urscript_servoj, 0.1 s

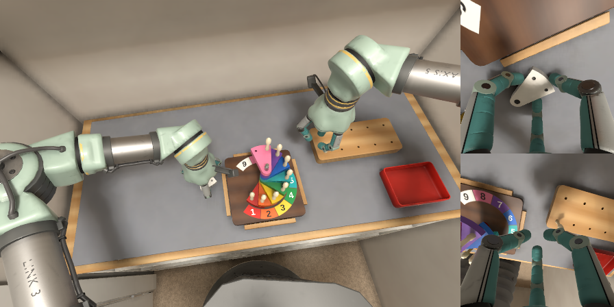R joints 112 20 -116 85 -94 89 -53, 546 -99 145, 0 0 -100, -10 -99 0, 24, tips 0 -20 146, 17 10 147, -17 10 147. L joints 100 39 -116 110 -113 82 -117, 465 198 26, 0 0 -100, -95 -30 0, 45, tips 0 29 147, 27 -16 146, -27 -16 146. Torso joints 300. Base. Camera 241 81 683, 43 7 -90, 5 -100 -5
servoj([1.9538, 0.3480, -2.0175, 1.4891, -1.6339, 1.5584, -0.9189]) # right
rq_move(213) # right
set_thumb([0.000, -0.020, 0.146]) # right
set_index([0.017, 0.010, 0.147]) # right
set_middle([-0.017, 0.010, 0.147]) # right
servoj([1.7468, 0.6888, -2.0235, 1.9167, -1.9660, 1.4266, -2.0484]) # left
rq_move(174) # left
set_thumb([0.000, 0.029, 0.147]) # left
set_index([0.027, -0.016, 0.146]) # left
set_middle([-0.027, -0.016, 0.146]) # left
set_torso([0.300])
set_base([0.000, 0.000, 0.0000])

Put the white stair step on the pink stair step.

servoj([1.9155, 0.4260, -2.0514, 1.4914, -1.6636, 1.5160, -0.9553]) # right
rq_move(212) # right
set_thumb([0.000, -0.019, 0.146]) # right
rq_move(202) # left
set_thumb([0.000, 0.028, 0.146]) # left
set_index([0.026, -0.015, 0.147]) # left
set_middle([-0.025, -0.014, 0.147]) # left
set_base([0.000, 0.000, 0.0003])
